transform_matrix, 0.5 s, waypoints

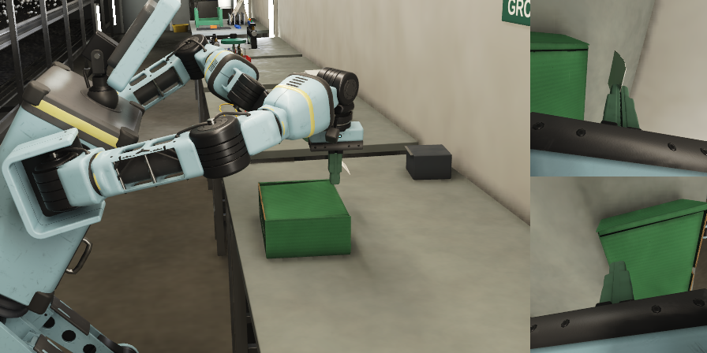R 635 -170 168, 1 13 -99, -100 5 0, 0. L 633 36 202, 80 -7 -60, 59 -6 80, 0. Base. Camera 326 -1678 635, 10 95 -29, 99 -11 -3
right matrix: -0.052 -0.999 0.007 0.635 -0.990 0.052 0.134 -0.170 -0.134 0.000 -0.991 0.168; gripper: 0.000
left matrix: 0.092 0.594 0.799 0.633 0.996 -0.061 -0.069 0.036 0.008 0.802 -0.597 0.202; gripper: 0.000
base: 0.000 0.000 0.000

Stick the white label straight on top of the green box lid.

right matrix: -0.052 -0.999 0.008 0.635 -0.990 0.053 0.133 -0.170 -0.134 -0.001 -0.991 0.168
left matrix: 0.067 0.636 0.768 0.568 0.998 -0.039 -0.055 -0.059 -0.005 0.770 -0.638 0.202
